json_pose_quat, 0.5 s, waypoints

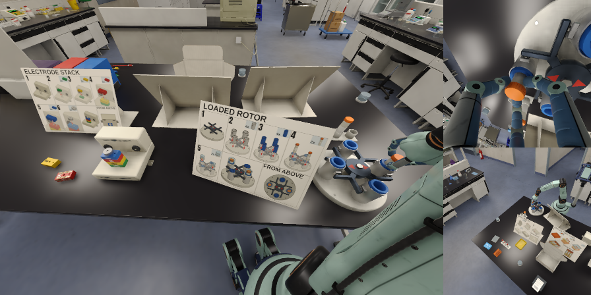R 156 -463 141, 15 -35 -92, 72 68 -14, 27, tips 0 -21 146, 17 10 145, -21 12 146. Base. Head -17 50. Camera 61 187 553, 61 -19 -77, -30 -95 0
{"arm": {"position": [0.156, -0.463, 0.141], "rotation": [0.139, 0.375, 0.906, -0.136], "gripper": 0.027, "thumb": [0.000, -0.021, 0.146], "index": [0.017, 0.010, 0.145], "middle": [-0.021, 0.012, 0.146]}, "base": [0.000, 0.000, 0.000], "head": [-0.302, 0.880]}

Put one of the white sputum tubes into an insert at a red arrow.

{"arm": {"position": [0.157, -0.463, 0.135], "gripper": 0.012, "thumb": [-0.001, -0.009, 0.141], "index": [0.006, 0.004, 0.140], "middle": [-0.006, 0.000, 0.138]}}
